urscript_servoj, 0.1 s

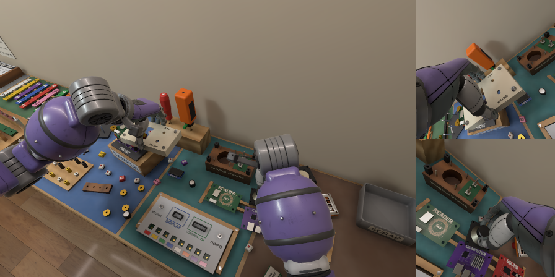R joints 56 24 -32 98 28 -95 29, 516 -143 62, -28 -2 -96, 96 6 -28, 24, tips 15 28 124, 24 66 125, 6 67 125, -10 42 57. L joints 62 35 -36 126 24 -108 42, 484 164 187, 1 14 -99, -100 0 -1, 75, tips 14 -3 125, 21 -93 126, 3 -92 125, -13 -91 121. Torso joints 455. Base. Camera 182 -197 630, 58 36 -74, 45 -89 -7
servoj([0.9845, 0.4236, -0.5631, 1.7078, 0.4974, -1.6498, 0.5114]) # right
rq_move(192) # right
set_thumb([0.015, 0.028, 0.124]) # right
set_index([0.024, 0.066, 0.125]) # right
set_middle([0.006, 0.067, 0.125]) # right
set_ring([-0.010, 0.042, 0.057]) # right
servoj([1.0777, 0.6038, -0.6271, 2.2012, 0.4203, -1.8764, 0.7317]) # left
rq_move(57) # left
set_thumb([0.014, -0.003, 0.125]) # left
set_index([0.021, -0.093, 0.126]) # left
set_middle([0.003, -0.092, 0.125]) # left
set_ring([-0.013, -0.091, 0.121]) # left
set_torso([0.455])
set_base([0.000, 0.000, 0.0000])

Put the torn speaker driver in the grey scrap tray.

servoj([1.0063, 0.4354, -0.5431, 1.7281, 0.5186, -1.6909, 0.5119]) # right
rq_move(231) # right
set_thumb([0.017, 0.050, 0.117]) # right
set_index([0.023, 0.055, 0.122]) # right
set_middle([0.006, 0.056, 0.121]) # right
set_ring([-0.010, 0.043, 0.056]) # right
servoj([1.0781, 0.6033, -0.6276, 2.2018, 0.4198, -1.8772, 0.7320]) # left
rq_move(96) # left
set_thumb([0.014, -0.028, 0.124]) # left
set_index([0.021, -0.081, 0.126]) # left
set_middle([0.004, -0.084, 0.124]) # left
set_ring([-0.013, -0.088, 0.122]) # left
set_base([0.000, 0.000, 0.0003])
